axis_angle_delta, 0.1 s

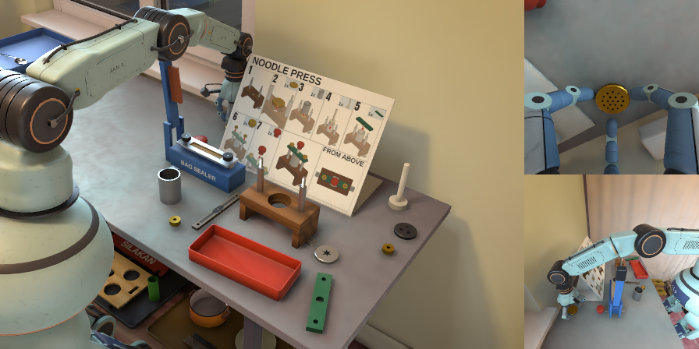R 663 93 760, -1 -1 -100, 89 45 -1, 57, tips 0 -37 138, 32 18 138, -32 18 138. Base. Camera -452 -803 1586, 67 47 -58, 60 -80 5

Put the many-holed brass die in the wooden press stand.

position: 0.0 0.0 -1.2; rotation: 0.34 -0.65 -0.68 0.3; gripper: 5.8; thumb: 0.0 0.0 0.0; index: 0.0 0.0 0.0; middle: 0.0 0.0 0.0
base: 0.0 0.0 0.0
